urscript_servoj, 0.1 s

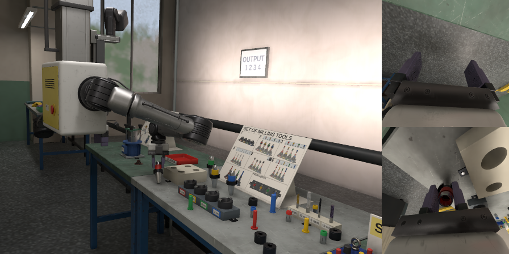R joints 69 27 -95 117 71 -95 28, 366 -78 74, -8 -16 -98, 90 -44 0, 30. L joints -20 53 12 144 59 -110 38, 256 369 118, 0 0 -100, 0 -100 0, 94. Torso joints 351. Base. Camera -391 -1361 458, 59 80 -13, 81 -59 4
servoj([1.2009, 0.4666, -1.6624, 2.0474, 1.2441, -1.6567, 0.4930]) # right
rq_move(173) # right
servoj([-0.3461, 0.9316, 0.2020, 2.5103, 1.0374, -1.9248, 0.6630]) # left
rq_move(0) # left
set_torso([0.351])
set_base([0.000, 0.000, 0.0000])

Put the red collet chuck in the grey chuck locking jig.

servoj([1.2155, 0.4467, -1.6605, 2.0338, 1.2804, -1.6951, 0.4985]) # right
rq_move(177) # right
set_base([0.000, 0.000, -0.0002])
